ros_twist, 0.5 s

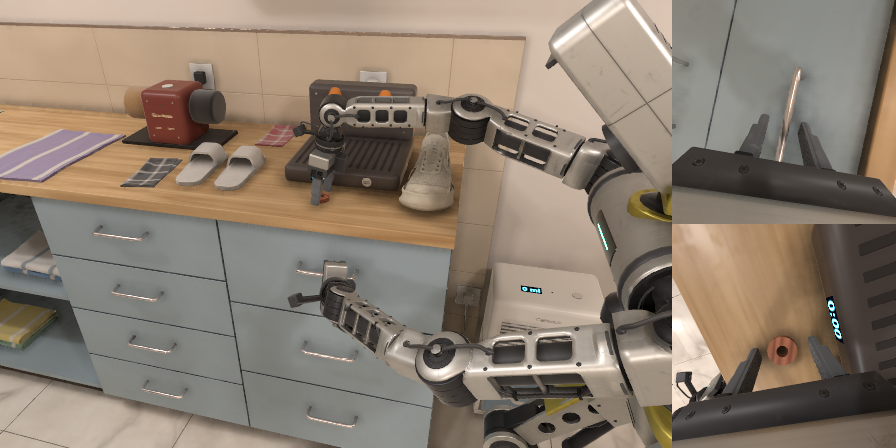R 648 -304 276, 17 -2 -99, -10 -99 0, 66. L 599 -179 129, 37 -86 -35, 0 -38 93, 42. Camera 332 706 815, 23 -83 -51, -97 -26 -2

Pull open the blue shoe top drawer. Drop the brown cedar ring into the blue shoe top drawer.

right_twist: {linear: {x: 0.000, y: 0.001, z: 0.000}, angular: {x: 0.00, y: 0.00, z: 0.00}}
right_gripper: {position: 0.024}
left_twist: {linear: {x: 0.000, y: -0.001, z: 0.001}, angular: {x: 0.00, y: 0.00, z: 0.00}}
left_gripper: {position: 0.000}
